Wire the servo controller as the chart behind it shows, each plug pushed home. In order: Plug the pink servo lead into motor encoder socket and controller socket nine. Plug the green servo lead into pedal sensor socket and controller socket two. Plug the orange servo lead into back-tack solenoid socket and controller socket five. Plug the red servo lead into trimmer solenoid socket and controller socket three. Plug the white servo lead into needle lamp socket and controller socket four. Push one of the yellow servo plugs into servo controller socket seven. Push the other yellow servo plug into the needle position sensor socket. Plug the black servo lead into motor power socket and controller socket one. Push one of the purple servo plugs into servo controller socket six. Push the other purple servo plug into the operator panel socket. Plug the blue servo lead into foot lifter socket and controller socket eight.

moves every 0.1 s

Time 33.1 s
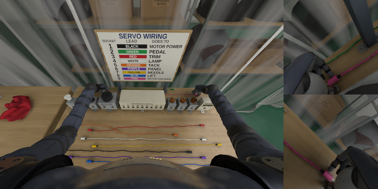C555 R620673371519598501502499600010t514529624i515565626m506543574r490540566l479539559e603608271 L417673376500600500497500400011t515471624i515435625m506456574r490460566l479461560e409619273 E500554

Li499500500
Rt501505500i501495500 Lt500496500i500503500
R500504500i501494500 L500503500i500504500
R500501500i501493500 L500501500t500495500
Rt501506500i501492500 Lt500495500i500505500
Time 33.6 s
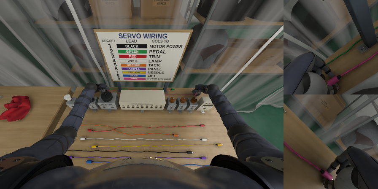C555 R620673371519598501502499600004t515533625i516560626m506543574r490540566l479539559e603608269 L417673375500600500497500400005t515467624i515437625m506457574r490460566l479461560e408619272 E500554

Rt500505500i501492500 Lt500496500i500505500
Rt500502499i500496498 Lt500496500i501505500
R501501498t501506498i502491497m500500499r500500499l500500499 L500500498i500502500
R500494499t501510496i502488495m500500497r500500497l500500497 L500494499t500496498i501506498r500500499
R499485500t501513496i502488495 L500486500t501492497i502510497m500500497r500500497l500500498
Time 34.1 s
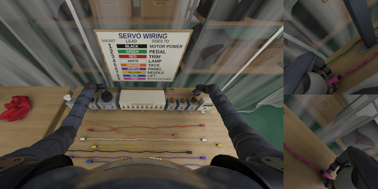C555 R620672370519598500502499600002t515533625i516557626m506543573r490540564l479539558e603608268 L417672374500600499497499400002t515465625i515440626m506457574r490460566l479461560e408619271 E500554

R499475500t501511496i501490496m500500497r500500497l501500497 L501475500t501488496i502512496
R498472499t501507498i501494498m500500497r500500497 L502471499m500500497r500500497l501500497
R499481499t501506499i501495499m500500497l500501498 L501480499m500500497r500500497
R500494500m500500497r499501498 L501493500m500500497r500500497l501499498
R500500501m500500497l500501499 Lm500500497r500500497l500500498
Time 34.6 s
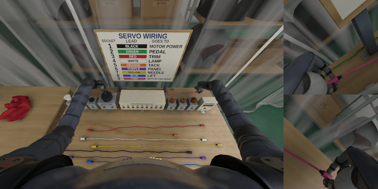C555 R619662370519598500502499600002t515533625i516558626m506544568r490541560l479540554e607606267 L417662374500600499497499400001t515464624i516441626m506456569r490460561l479460555e406618272 E500554

Rl500501499 L500501501
Lm500500497r500499497l500500498
hold
Lt502488496m500500497l500499498
Lm500500497r499499498l500499498
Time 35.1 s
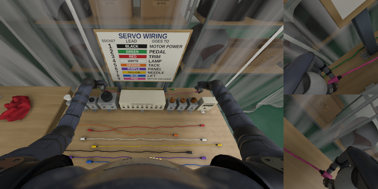C555 R619662370519598500502499600002t515533625i516558626m506544566r490541560l478541554e607606267 L417662375500600499497499400001t515464624i516441626m506456565r491459558l479460553e406618272 E500554

hold
hold
R500488499 L500488499m500499499r500498499l500499499
R500475499 L500475499
R500464498 L499464498
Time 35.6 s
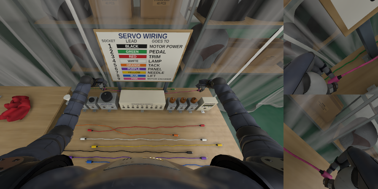C555 R619655370519598500502499600002t515533625i516558626m506544566r490541560l478541554e608605266 L417655374500600499497499400001t515464624i516441626m507455563r490457556l478458551e405617272 E500554

R499459498 L500459497
R500455497 L500455497
R499453496t501507498i501493498r500501499 L500454496
R500456495t501506498 L500456494
R499461494t501508497i501492497m500501500 L501460494500499500500
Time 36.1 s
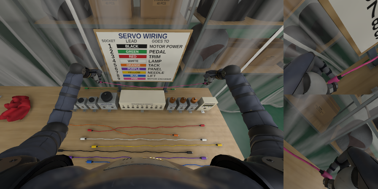C555 R619631368519598501502499600002t515533625i516557626m506544566r490542559l478541554e614598265 L418631372500600499498499400001t515464624i516441626m507455563r490457556l478458551e400612275 E500554

R499467494t501506498i501494498m500501499l500500499 L501468494
R500474495 L501475495
R500486498m500499500l501500500 L500486497
R500496500i500495498m500499501
hold
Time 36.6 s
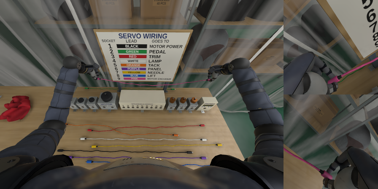C555 R619622367519598500502499600002t515533624i516557626m506544566r490542559l479541553e617594265 L418622370500600499498499400001t515464624i516441626m507455563r490457556l478458551e399610277 E500554

hold
hold
hold
hold
hold
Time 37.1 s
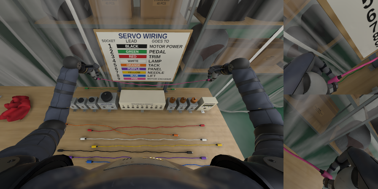C555 R619622367519598500502499600002t515533624i516558626m506544567r490542559l479541553e617594265 L418622370500600499498499400001t515464624i516441626m507455563r490457556l478458551e399610277 E500554

hold
R499500500 L499500500 B498500499
B489500499
B474500500
B460500500
